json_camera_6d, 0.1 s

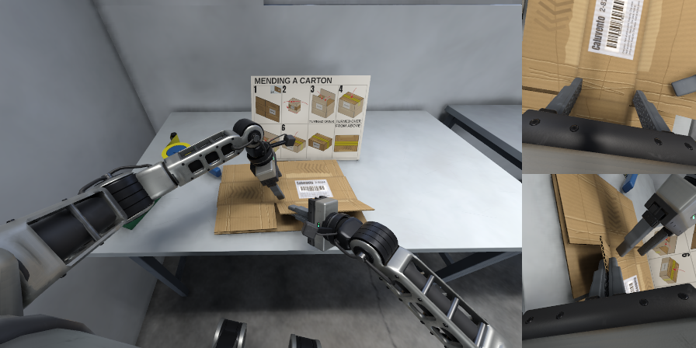R 90 100 509, -54 -12 83, -3 -99 -16, 3. L 57 33 585, 42 63 65, 2 71 -70, 80. Base. Head 10 46. Camera 489, 0 -70 -72
{"right": {"position": [0.090, 0.100, 0.509], "rotation": [-0.841, 0.111, -0.529, -0.027, -0.986, -0.164], "gripper": 0.003}, "left": {"position": [0.057, 0.033, 0.585], "rotation": [0.906, -0.307, -0.292, 0.017, 0.714, -0.700], "gripper": 0.080}, "base": [0.000, 0.000, 0.000], "head": [0.178, 0.798]}

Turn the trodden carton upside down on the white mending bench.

{"right": {"position": [0.095, 0.087, 0.500], "rotation": [-0.841, 0.084, -0.534, -0.027, -0.993, -0.113], "gripper": 0.000}, "left": {"position": [0.022, 0.001, 0.581], "rotation": [0.890, -0.334, -0.309, 0.025, 0.713, -0.700], "gripper": 0.080}, "base": [0.000, 0.000, 0.000], "head": [0.179, 0.798]}
